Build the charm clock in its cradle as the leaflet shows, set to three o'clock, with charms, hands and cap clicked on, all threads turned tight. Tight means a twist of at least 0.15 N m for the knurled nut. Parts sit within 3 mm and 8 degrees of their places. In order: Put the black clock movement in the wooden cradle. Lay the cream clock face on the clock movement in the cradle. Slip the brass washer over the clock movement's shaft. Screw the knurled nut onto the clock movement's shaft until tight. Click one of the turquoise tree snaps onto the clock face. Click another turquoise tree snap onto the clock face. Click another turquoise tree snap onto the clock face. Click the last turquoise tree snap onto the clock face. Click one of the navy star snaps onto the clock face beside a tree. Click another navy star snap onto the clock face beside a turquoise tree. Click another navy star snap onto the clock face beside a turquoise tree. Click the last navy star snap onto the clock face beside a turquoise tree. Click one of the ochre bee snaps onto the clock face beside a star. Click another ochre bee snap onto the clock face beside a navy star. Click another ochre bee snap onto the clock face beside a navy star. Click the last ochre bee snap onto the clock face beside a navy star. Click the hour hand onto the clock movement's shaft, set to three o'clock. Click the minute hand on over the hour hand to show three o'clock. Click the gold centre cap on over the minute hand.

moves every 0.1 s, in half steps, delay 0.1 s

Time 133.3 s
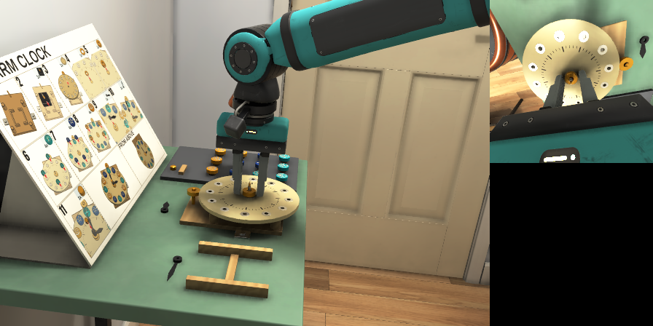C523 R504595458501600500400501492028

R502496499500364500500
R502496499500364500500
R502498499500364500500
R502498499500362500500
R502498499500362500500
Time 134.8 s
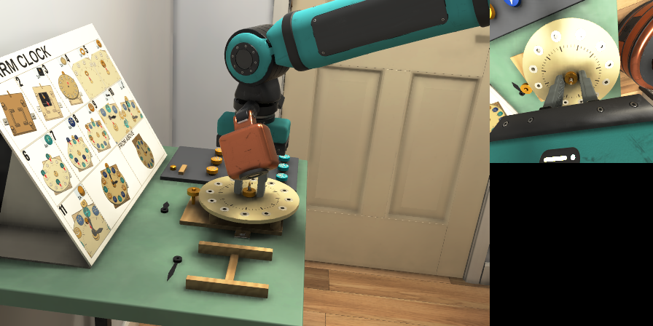C523 R504595458500600500600500500028

R500496498500364498500
R500498498500374500500
R502498499500414500500
R502498499500456500500
hold
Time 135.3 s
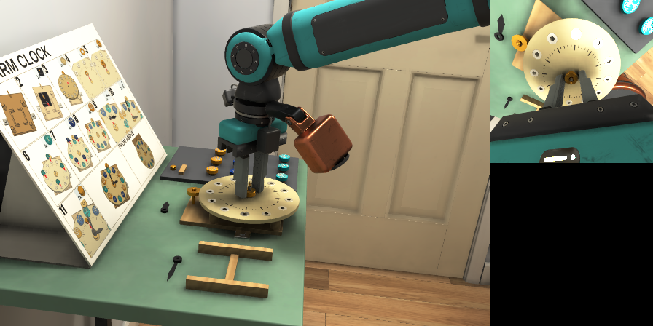C523 R504595458500600500571500570028

hold
hold
R500498498500502500472
hold
hold
hold
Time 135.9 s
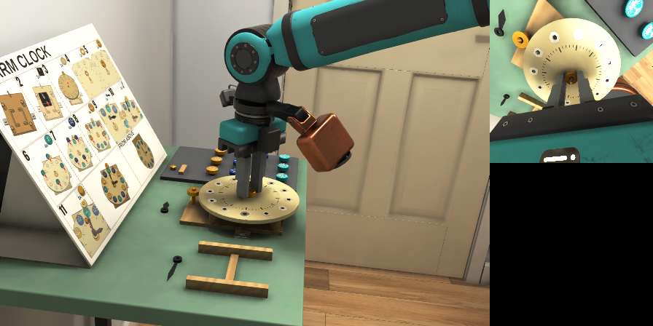C523 R504595458500600500571500571020

R502496499500510500500
R502498499500550500500
R502498499502592500500
R502498499502624500500
R500498498500634500500
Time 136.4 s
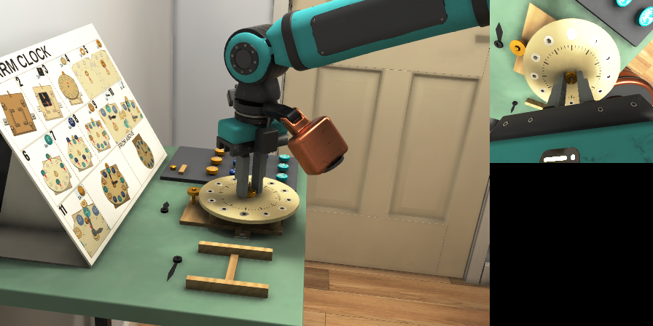C523 R504595458500600501590499544020

R500498498500636502500
R502498499500636502500
R502498499501636502500
R502498499501638502500
R500498498501638502500
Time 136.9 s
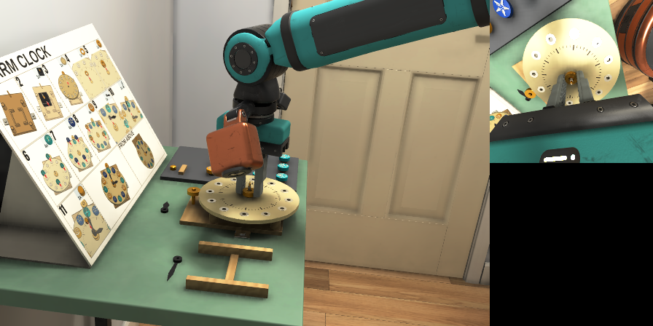C523 R504595458501600500585500447020

R500498498501638502500
R500498498501636502500
R502498499501636502500
R502498499501636502500
R502498499501636502500
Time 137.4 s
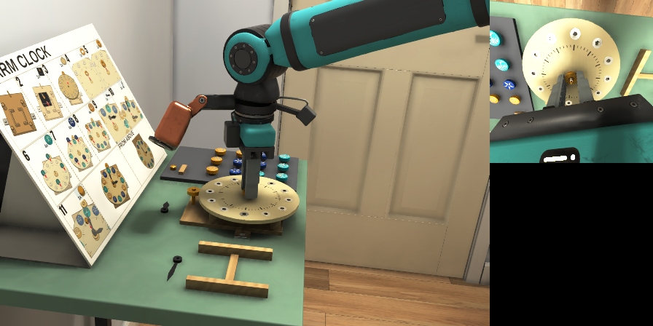C523 R504595458501600500499500400020

R500498498502636500500
R500498498502636500500
R500498498502638500500
R502498499502638500500
R502498499502636500500
